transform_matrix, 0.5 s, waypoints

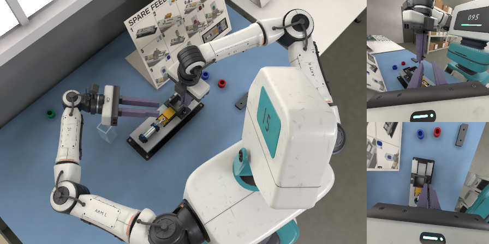R 402 -37 146, 0 0 -100, -96 -26 -1, 4. L 424 67 166, -52 -84 -17, -84 47 25, 30. Base. Camera 0 277 1197, 30 -24 -92, -53 -85 4
right matrix: 0.262 -0.965 0.004 0.402 -0.965 -0.262 0.003 -0.037 -0.002 -0.005 -1.000 0.146; gripper: 0.004
left matrix: 0.128 -0.845 -0.519 0.424 -0.278 0.472 -0.836 0.067 0.952 0.251 -0.175 0.166; gripper: 0.030
base: 0.000 0.000 0.000

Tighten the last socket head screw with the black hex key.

right matrix: 0.905 -0.426 -0.001 0.402 -0.426 -0.905 0.003 -0.038 -0.002 -0.003 -1.000 0.146; gripper: 0.000
left matrix: 0.128 -0.845 -0.519 0.424 -0.278 0.472 -0.837 0.067 0.952 0.251 -0.175 0.166
